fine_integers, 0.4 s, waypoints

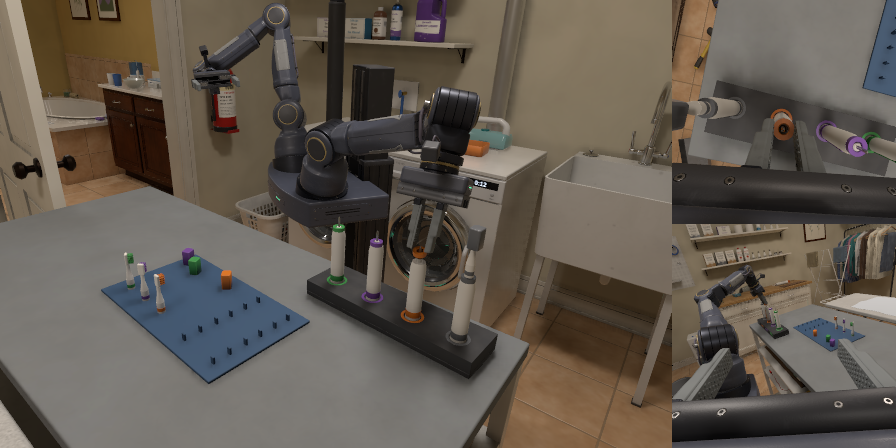R 315 -117 334, -5 100 -7, 100 5 -8, 110. L 120 799 180, 28 21 -94, 60 -80 0, 20. Base. Camera 508 1372 502, -35 -85 -40, -93 36 3
31533,-11657,33428,-12630,-12247,-10773,11000,11983,79944,17992,-28298,-9474,-5181,1999,0,0,0

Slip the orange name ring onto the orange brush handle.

31515,-11690,33431,-12618,-12244,-10784,11000,11895,79868,16197,-28300,-9477,-5181,9,2,0,-1
